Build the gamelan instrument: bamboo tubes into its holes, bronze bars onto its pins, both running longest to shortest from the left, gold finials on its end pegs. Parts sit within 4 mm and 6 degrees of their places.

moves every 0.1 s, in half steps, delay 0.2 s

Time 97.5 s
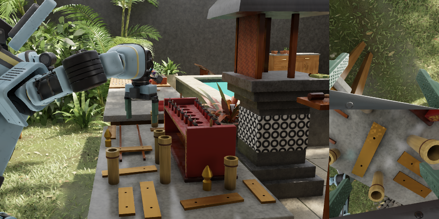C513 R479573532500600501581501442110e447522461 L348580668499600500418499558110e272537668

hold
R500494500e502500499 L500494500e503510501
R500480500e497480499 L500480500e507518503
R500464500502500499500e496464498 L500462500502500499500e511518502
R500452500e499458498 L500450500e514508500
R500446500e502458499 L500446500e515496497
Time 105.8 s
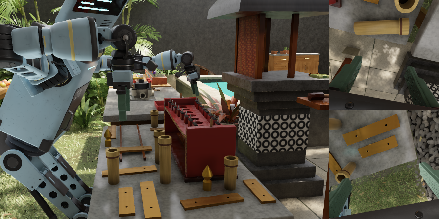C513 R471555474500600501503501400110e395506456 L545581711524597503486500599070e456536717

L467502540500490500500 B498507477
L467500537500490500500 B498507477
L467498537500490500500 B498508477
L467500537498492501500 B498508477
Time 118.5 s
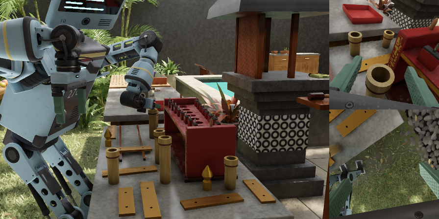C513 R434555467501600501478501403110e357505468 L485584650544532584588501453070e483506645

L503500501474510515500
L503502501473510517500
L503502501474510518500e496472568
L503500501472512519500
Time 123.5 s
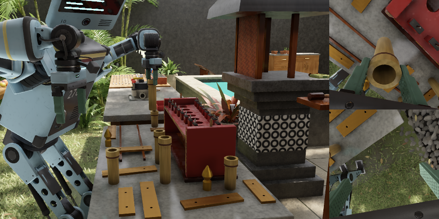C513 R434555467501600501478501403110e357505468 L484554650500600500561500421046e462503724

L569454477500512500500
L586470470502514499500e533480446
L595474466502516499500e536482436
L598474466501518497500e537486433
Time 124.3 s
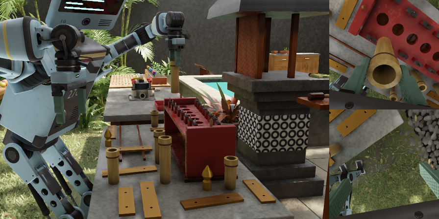C513 R434555467501600501478501403110e357505468 L514533639499600500544500410046e473494702

L523556494
L507572500
L501562502
L500540500
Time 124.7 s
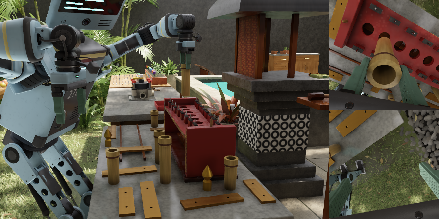C513 R434555466501600501478501403110e357505468 L524537635500600500538500408046e478496695

L499518498e499502503
hold
L498500501
hold
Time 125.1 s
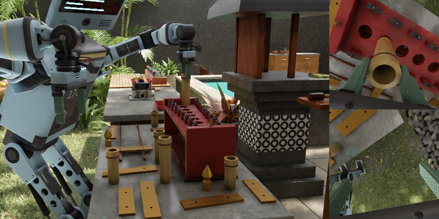C513 R435555467501600501478501403110e357505468 L525548636500600500539500408046e479500697

L500502500
L502512499
L501522497501500502500
L499524498
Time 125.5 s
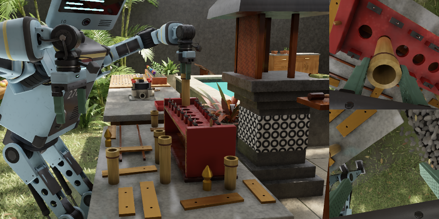C513 R434555467501600501478501403110e357505468 L525549636500600500538500408046e479500697

L500522500
L500520500
L500522500
L500532500
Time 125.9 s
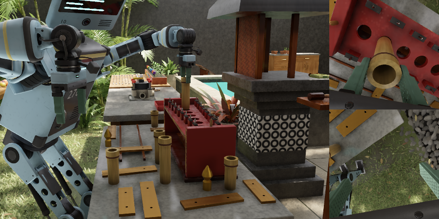C513 R435555467501600501478501403110e357505468 L525554635499600500538501408046e480502697

L500546500e502514506
L500564500e507524503
L500580500e506530505
L500586500e506534505
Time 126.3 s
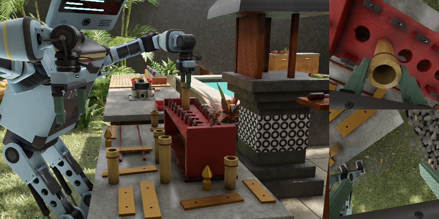C513 R434555467501600501478501403110e357505468 L525561635499600500538501408046e480505698

L500580500e508536502
L500562500e507528500
L500542500e503518501
L498530501e501510502
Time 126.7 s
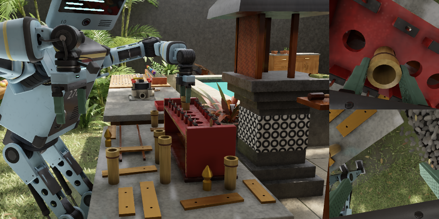C513 R434555467501600501478501403110e357505468 L525579635499600500538501408046e482513698

L500518500
L500508500
hold
hold
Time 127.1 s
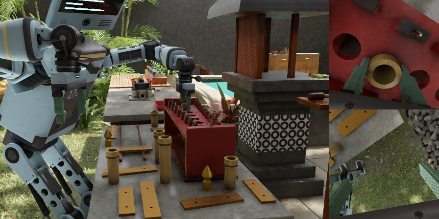C513 R434555467501600501478501403110e357505468 L525586636500600500538500408046e483516698

L500502500500500500510
L500502500500500500507
hold
hold
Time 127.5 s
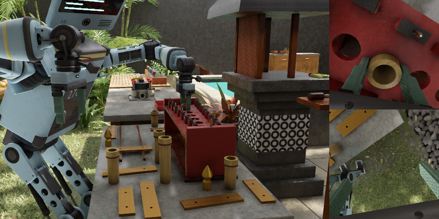C513 R434555467501600501478501403110e357505468 L525586636500600500538500408055e483516698

L500498500
L500484500
L500466500
L500440500
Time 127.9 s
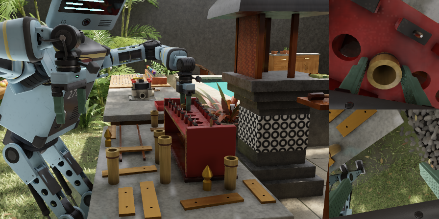C513 R434555467501600501478501403110e357505468 L525586636499600500538501408053e483516698

L498418501
L500412510e487460506
L499422523500502500500e484466516
L500448549500506500500e478478535
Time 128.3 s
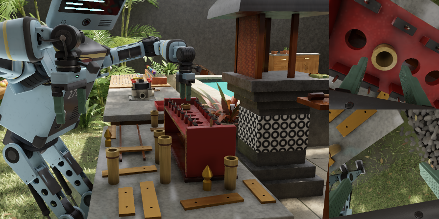C513 R434555467501600501478501403110e357505468 L525574636500600500538500408053e482511699

L499476576500508500517
L500496595500508500500
L498508603500510500500
L500518605500510500500e459520567
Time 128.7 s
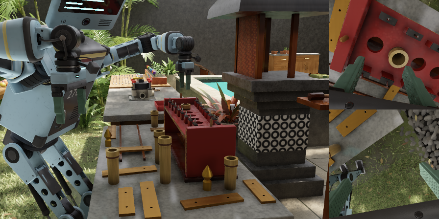C513 R434555466501600501478501403110e357505468 L524562648500600500534500406069e477506706

L498526603501510502500e457518561
L499536600500510500500
L498544596500510500500
L497554594502508499500
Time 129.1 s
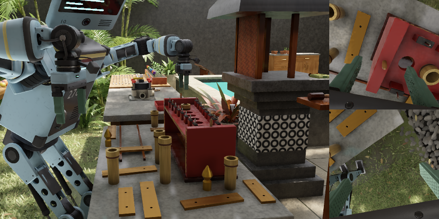C513 R434555467501600501478501403110e357505468 L524566671500600500527500404070e468511721

L499558590502508499500
L498558589500508500500
L498558589500508500500e467524530
L498558589502508499500e472518527
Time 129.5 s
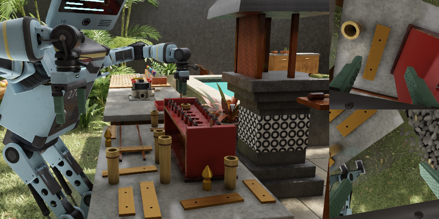C513 R434555467501600501478501403110e357505468 L524578692500600500520500402070e459519731

L499558583502508499500e475518520
L500556563500506500500
L501552540500504500500
L501546519
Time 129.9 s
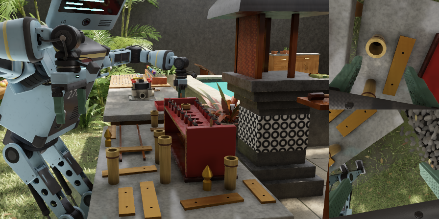C513 R434555467501600501478501402110e357505468 L523591710500600500514500401070e453524737

L501536504
L499518498
L500506500
L500500500
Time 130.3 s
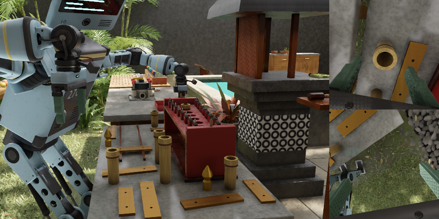C513 R434555467501600501478501403110e357505468 L523600714499600500513500401070e453526737

hold
L500502500
L499514498
L497530495
L495546496
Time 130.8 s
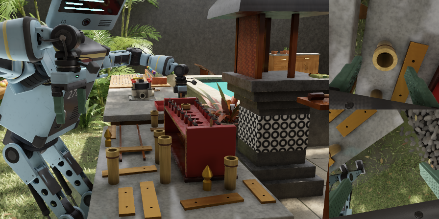C513 R434555467501600501478501403110e357505468 L523601714500600500513500401070e453527737

L498554497
L499544498
L500528500
L500514500
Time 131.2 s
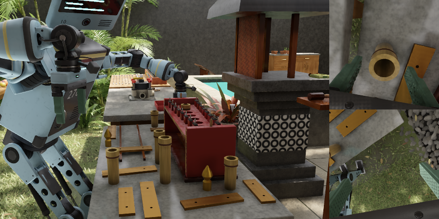C513 R434555467501600501478501403110e357505468 L522611713499600500513500401070e454529736

hold
hold
L500500500500500500460
L500500500500500500460
L500500500500500500460
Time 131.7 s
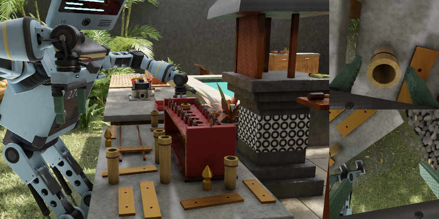C513 R434555467501600501478501403110e357505468 L523614713500600500513500401070e455530736

L500500500500500500460
L500496500500500500490
L500482500500500500490e497488502
L501464497500500500490
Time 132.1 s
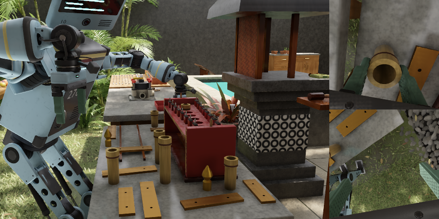C513 R434555467501600501478501403110e357505468 L523614713500600500513500401045e455530736

L507440485
L515420473
L525410459
L530410448500502500500e530468477
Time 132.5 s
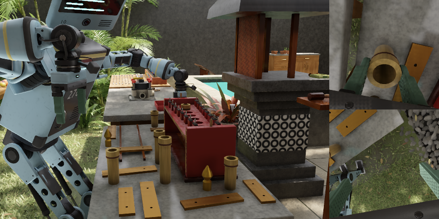C513 R434555467501600501478501403110e357505468 L523606712500600500513500401045e454528736

L532412441e534464469
L536414439e540468463
L536416439e538468459
L534418437500502500500e539464454
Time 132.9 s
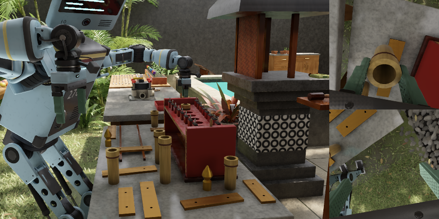C513 R434555467501600501478501403110e357505468 L529586701500600500512500401045e459521732

L531420432e538462449
L528424427500502500500e539462444
L522434416500502500500
L513448406500502500500
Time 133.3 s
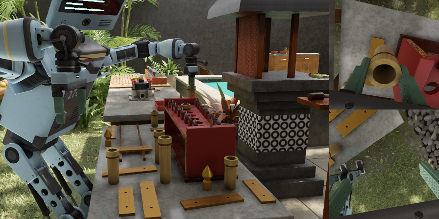C513 R434555467500600501478501403110e357505468 L537568687500600500511500401045e468514722

L503464398500502500500
L497478393500502500500e525482444
L490490390500502500500e523484442
L485496391500502500500e522486441
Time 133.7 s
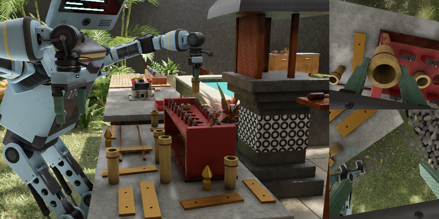C513 R434555467501600501478501403110e357505468 L540557670500600500510500401045e476508709

L483500390498504501500e521490439
L484502392e521492435
L485502391500502500500e519496429
L484500389500502500500e515496424
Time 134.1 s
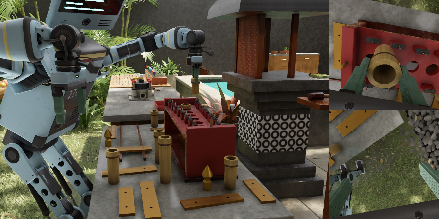C513 R434555467501600501478501403110e357505468 L537555643500600500508500400045e481504695

L484500389e512496419
L484500392499502498500e510498416
L484500392499504498500e506502411
L484502392e501506407
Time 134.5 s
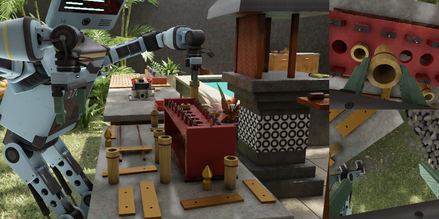C513 R434555467501600501478501403110e357505468 L534555619500600500507500400045e485503678

L486506398500502500500e495510409
L487516411500502500500e494516417
L492520442e496514445
L496524473e500514476
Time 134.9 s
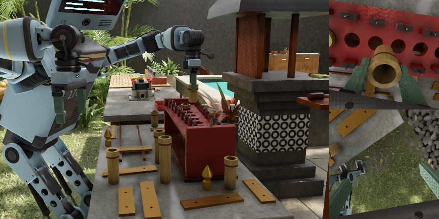C513 R434555467501600501478501403110e357505468 L530556595500600500505500400045e485505657

L500516493e502506492
hold
hold
hold
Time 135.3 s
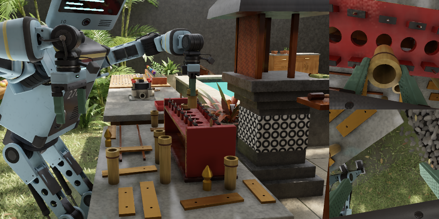C513 R434555467501600501478501403110e357505468 L529560587500600500504500400045e484507650

B500499501
B500497502
B501493504
B502489506
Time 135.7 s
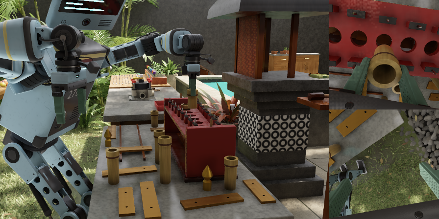C513 R435555467501600501478501402110e357505468 L529560587500600500504500400045e484507650

B502485509
B503482511
B503479512
B503476514
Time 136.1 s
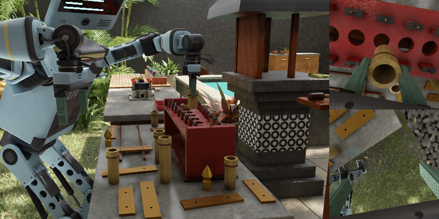C513 R437555462501600501480501402110e359505463 L529560585500600500506500400045e483507647

B504473516
B505471518
B505469519
B505467520
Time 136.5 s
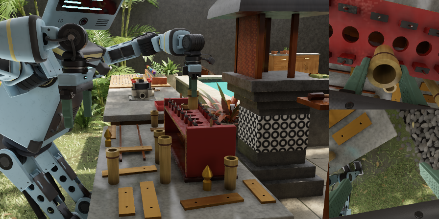C513 R443555454501600501485501401110e365505452 L529560581500600500511500401045e481507641

B505465521
B506463521
B506462522
B506462523
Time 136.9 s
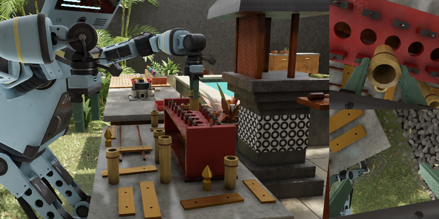C513 R452555444501600501491501400110e374505437 L530560576500600500517500401045e478507633

B506462523
B506462522
B506463522
B506464522
